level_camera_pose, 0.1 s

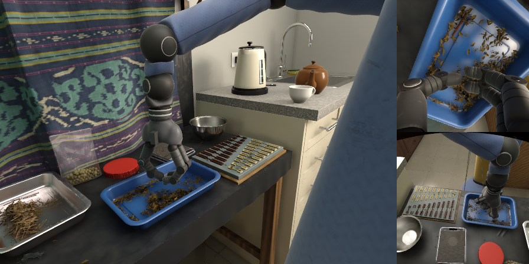R -109 342 561, -2 100 -6, 95 0 -31, 4, tips 0 -14 159, 15 13 160, -15 13 160. Base. Camera 385, -1 34 94, 100 4 0
R473585390498600494595500469004t500500500i500500500m500500500 B500500500

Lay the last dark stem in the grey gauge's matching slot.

R473584391498600498576500434004
